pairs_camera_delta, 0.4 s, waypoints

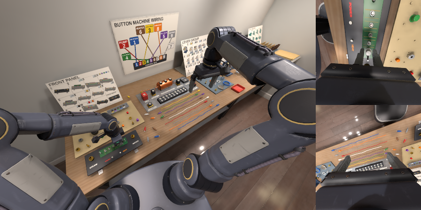R 222 -90 542, 0 66 75, -95 23 -20, 110. L -232 223 648, 0 66 75, -53 -64 56, 25. Base. Camera 705, 0 -66 -75

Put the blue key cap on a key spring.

R: position x=+0 y=+0 z=+0 rotation rx=+0.1 ry=+0.0 rz=+0.0 | L: position x=-5 y=-23 z=-18 rotation rx=+0.4 ry=+0.0 rz=+0.0 grip=+6 | base forward=+0 left=+0 turn_left=+0.0
